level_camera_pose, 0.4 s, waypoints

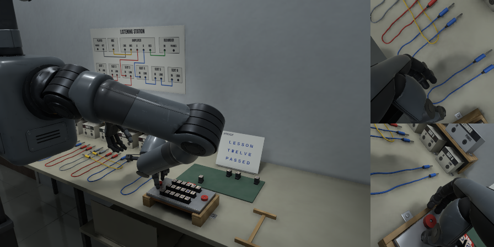R -113 533 914, 1 100 4, 10 -4 99, 41, tips 13 17 123, 26 75 125, 6 75 125, -13 41 66. L -257 430 1045, 61 70 -36, 60 -71 -37, 46, tips 17 -16 124, 26 -79 125, 6 -78 124, -15 -79 121. Base. Camera 607, 0 31 95, 100 1 0
R472633478501600504510496599041t500500500i500500500m500500500r500500500 L436608511561570464560429463046t500500500i500500500m500500500r500500500 B500500500

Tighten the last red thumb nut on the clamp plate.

R473634478500600500510500600040t504502500 L436608512561570464560429464047 B500500501
